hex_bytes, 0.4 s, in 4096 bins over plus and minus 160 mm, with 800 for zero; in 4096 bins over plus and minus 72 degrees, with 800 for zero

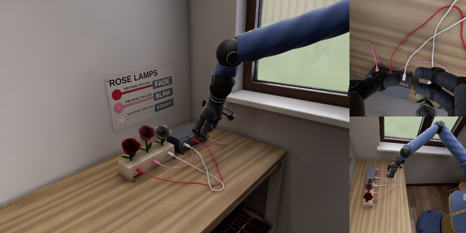R 106 430 871, -18 92 36, -65 17 -74, 23, tips 0 -23 159, 15 22 160, -15 22 160. Base. Camera 583, -2 37 93, 100 6 0

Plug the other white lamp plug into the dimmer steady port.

93F83D51688A7037F9D8E800800800800800800800800800800800800
